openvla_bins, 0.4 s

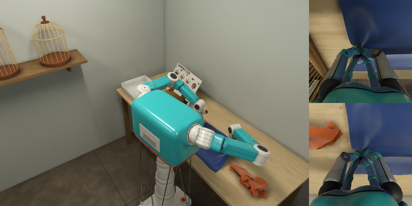R 535 347 1669, 3 81 58, 21 -58 79, 4, tips 0 -8 124, 9 0 123, 0 9 124, -8 0 124. L 344 187 1896, 2 81 59, 98 11 -18, 5, tips 0 9 123, 8 0 123, 0 -9 123, -8 0 123. Base. Camera 1353, -2 -81 -59

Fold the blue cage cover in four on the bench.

139 94 113 128 128 128 0 128 128 128 128 128 128 128 128 128 128 128 128 140 94 113 128 128 128 0 128 128 128 128 128 128 128 128 128 128 128 128 128 128 128
